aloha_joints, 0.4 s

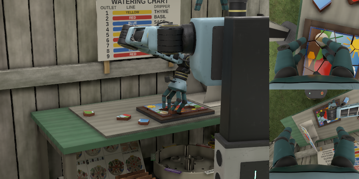R joints 147 6 -119 60 148 -104 -43, 442 -37 504, 0 0 -100, 0 100 0, 112, tips 19 -66 131, 19 66 131, -19 66 131, -19 -66 131. L joints 89 29 -114 105 -90 89 106, 369 159 64, -21 34 -92, 87 50 -1, 40, tips 19 28 131, 19 -28 131, -19 -30 131, -19 30 132. Torso joints 736. Base. Camera -1264 549 545, 96 -13 -23, -14 -99 -1
[1.561, 0.512, -1.989, 1.828, -1.572, 1.559, 1.841, 0.36, 0.019, 0.028, 0.131, 0.019, -0.028, 0.131, -0.019, -0.030, 0.131, -0.019, 0.030, 0.132, 2.565, 0.099, -2.071, 1.052, 2.576, -1.823, -0.748, 1.00, 0.019, -0.066, 0.131, 0.019, 0.066, 0.131, -0.019, 0.066, 0.131, -0.019, -0.066, 0.131, 0.736, 0.000, 0.000, 0.000]

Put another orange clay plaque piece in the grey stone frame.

[1.542, 0.504, -1.999, 1.815, -1.589, 1.542, 1.842, 0.36, 0.019, 0.028, 0.131, 0.019, -0.028, 0.131, -0.019, -0.011, 0.127, -0.019, 0.012, 0.128, 2.565, 0.099, -2.071, 1.053, 2.576, -1.823, -0.748, 1.00, 0.019, -0.066, 0.131, 0.019, 0.066, 0.131, -0.019, 0.066, 0.131, -0.019, -0.066, 0.131, 0.736, 0.000, 0.000, 0.000]
